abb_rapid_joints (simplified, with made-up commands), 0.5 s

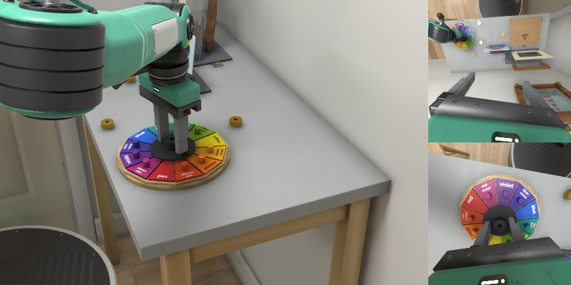R joints 100 53 -113 126 -94 74 -140, 449 -223 836, -1 0 -100, -54 84 0, 41. L joints 138 22 -99 79 -48 108 -120, 516 86 1308, 0 0 -100, 0 100 0, 110. Torso joints 555. Camera 425 -1093 1383, 9 84 -54, 99 -13 -2
T_ROB_R: MoveAbsJ [99.6,52.7,-113.3,126.4,-94.5,74.1,-139.8], v10, fine, tool0;
T_ROB_R: g_MoveTo 41.0;
T_ROB_L: MoveAbsJ [138.1,22.1,-98.9,79.1,-47.6,107.5,-119.8], v10, fine, tool0;
T_ROB_L: g_MoveTo 110.0;
Set_torso [554.9];

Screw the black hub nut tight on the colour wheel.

T_ROB_R: MoveAbsJ [98.8,52.7,-112.5,126.4,-95.0,74.7,-85.1], v10, fine, tool0;
T_ROB_R: g_MoveTo 1.0;
T_ROB_L: MoveAbsJ [138.1,22.0,-98.9,78.9,-47.6,107.6,-119.9], v10, fine, tool0;
Set_torso [553.6];
